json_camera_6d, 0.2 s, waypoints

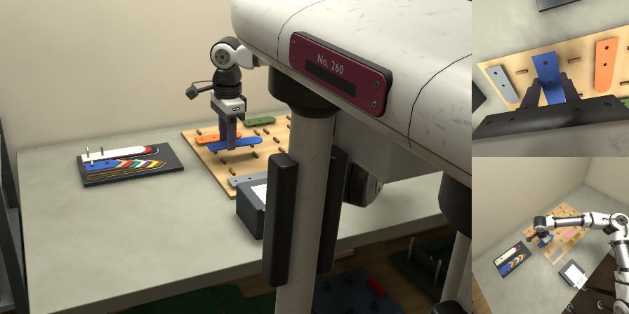R -21 -39 1297, 0 89 45, -38 -42 83, 39. Base. Camera 620, 1 -89 -45
{"arm": {"position": [-0.021, -0.039, 1.297], "rotation": [-0.926, 0.166, -0.340, -0.378, -0.417, 0.826], "gripper": 0.039}, "base": [0.000, 0.000, 0.000]}

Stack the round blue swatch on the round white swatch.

{"arm": {"position": [-0.062, -0.050, 1.291], "rotation": [-0.925, 0.167, -0.340, -0.379, -0.417, 0.826], "gripper": 0.029}, "base": [0.000, 0.000, 0.000]}
